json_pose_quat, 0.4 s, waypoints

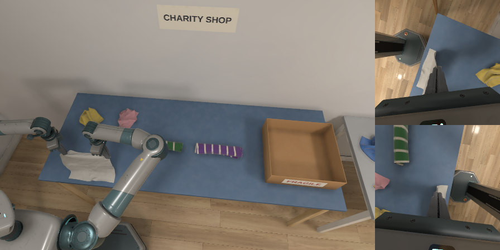R 501 -127 1038, -7 0 -100, -100 1 7, 2. L 503 130 1038, -7 0 -100, 87 49 -6, 2. Base. Camera -3 -655 2245, 53 7 -85, 10 -100 -2
{"right": {"position": [0.501, -0.127, 1.038], "rotation": [0.025, 0.703, -0.710, -0.024], "gripper": 0.002}, "left": {"position": [0.503, 0.130, 1.038], "rotation": [0.032, -0.503, -0.864, 0.019], "gripper": 0.002}, "base": [0.000, 0.000, 0.000]}

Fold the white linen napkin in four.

{"right": {"position": [0.552, -0.128, 0.988], "rotation": [0.041, 0.703, -0.709, -0.043], "gripper": 0.005}, "left": {"position": [0.553, 0.130, 0.988], "rotation": [0.054, -0.501, -0.863, 0.032]}}
